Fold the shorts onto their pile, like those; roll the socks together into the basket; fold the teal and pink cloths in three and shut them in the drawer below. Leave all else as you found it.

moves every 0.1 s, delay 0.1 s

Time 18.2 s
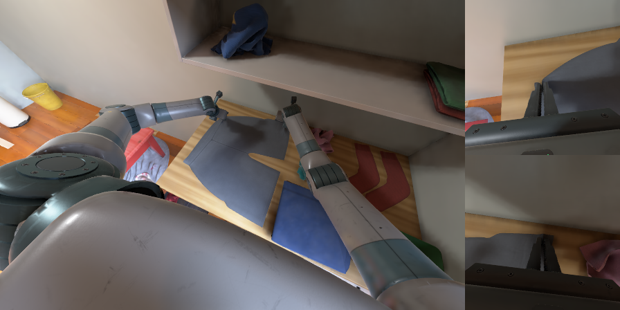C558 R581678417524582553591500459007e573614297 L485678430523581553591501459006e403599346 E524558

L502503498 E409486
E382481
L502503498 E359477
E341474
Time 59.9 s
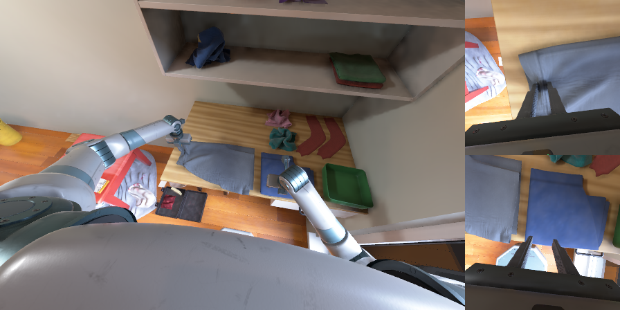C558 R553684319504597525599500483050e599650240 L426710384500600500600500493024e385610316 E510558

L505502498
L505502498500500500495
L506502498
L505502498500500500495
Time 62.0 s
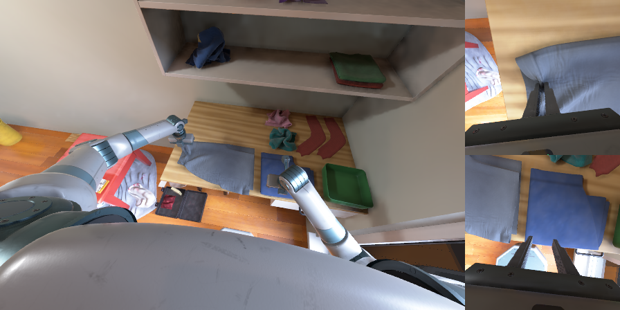C558 R553684319504597525599500483050e599650239 L430709383500600500600500494010e387610316 E510558

L509484498
L510483498
L510484498500501500500
L510485498
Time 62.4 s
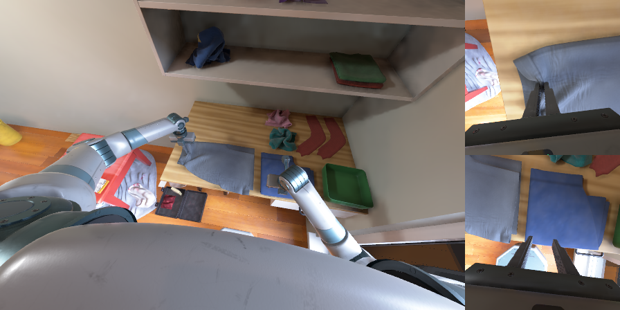C558 R553684319504597525599500483050e599650239 L433705382500600501600500493010e386609317 E510558

L509486499
L507488499
L504491498
L502495498
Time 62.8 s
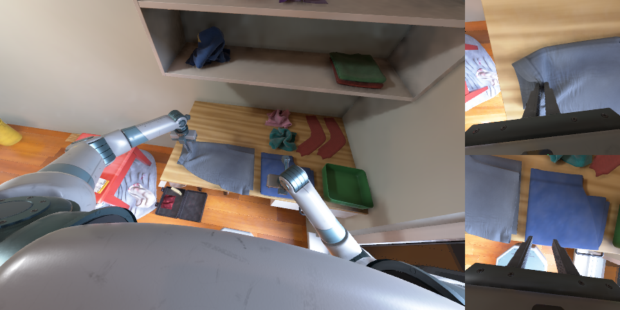C558 R553684319504597525599500483050e599650239 L436701382500600500600500492010e386608317 E510558

hold
L501499499
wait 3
L497501500
L493504500
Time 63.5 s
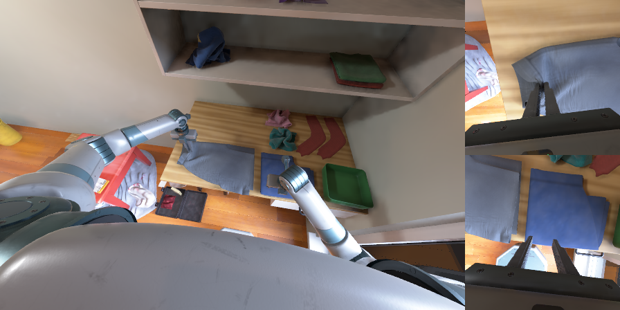C558 R553684319504597525599500483050e599650239 L436700382500600500600500492010e386608318 E510558

L489508500
L487510500
L485511501
L484511501500499500500
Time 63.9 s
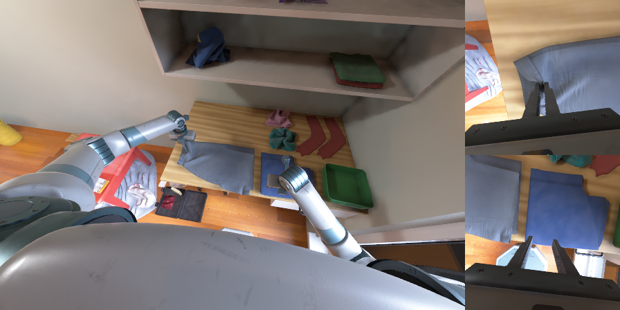C558 R553684319504597525599500483050e599650239 L433703382500600500600500492010e385608317 E510558

L484510501
L485509500
L487507500
L489505500500500500520
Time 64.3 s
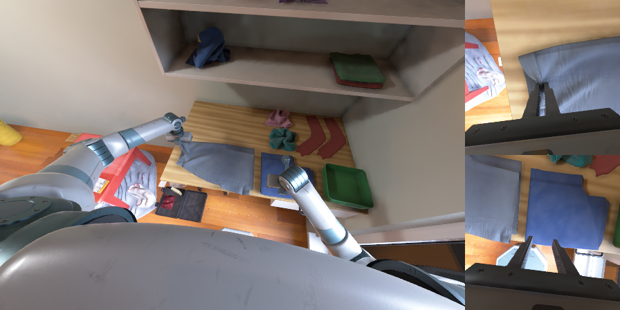C558 R553684319504597525599500483050e599650239 L427707383501600500600499493010e384609316 E510558

L491503501
L493501500
L495500500
L496499500500500501525
